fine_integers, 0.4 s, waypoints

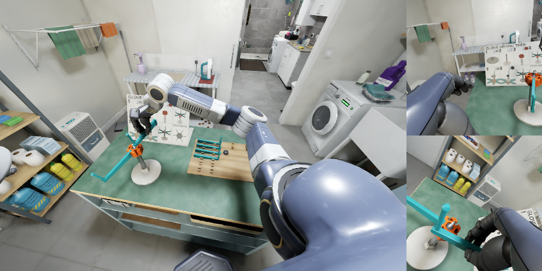R 597 -41 1151, 3 3 -100, 78 63 4, 4, tips 15 36 124, 25 55 126, 6 56 125, -10 43 56, -22 42 51. L 515 350 1169, 15 -58 -80, -92 21 -32, 96, tips 15 12 123, 21 -106 124, 4 -106 125, -13 -107 122, -28 -104 102. Base. Camera 106 -41 1532, 63 -36 -69, -50 -87 0
59700,-4148,115058,13459,28217,590,430,1507,3609,12404,2468,5480,12580,589,5599,12491,-984,4288,5575,-2205,4196,5112,51540,34993,116858,16221,-22563,8606,9600,1503,1205,12306,2108,-10571,12421,398,-10625,12529,-1253,-10688,12155,-2813,-10439,10220,0,0,0

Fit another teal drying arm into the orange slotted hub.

62788,2912,114879,20302,23489,473,0,1845,6013,11414,2037,4154,12074,526,4510,11933,-993,4311,5554,-2134,4105,5105,51531,34976,116867,16232,-22582,8631,9600,1501,1205,12307,2112,-10571,12422,396,-10625,12529,-1256,-10688,12156,-2816,-10439,10221,-12,-36,-2
